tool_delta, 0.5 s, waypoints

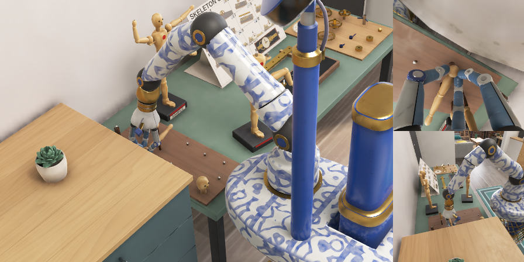R -273 1317 1457, -19 98 -11, -75 -8 65, 11, tips 0 -28 146, 6 4 145, -5 3 146. Base. Camera 2121, -5 65 75, 100 8 0

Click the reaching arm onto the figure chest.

R510503419500500501506t500521491i477486481m524485480 B500500500
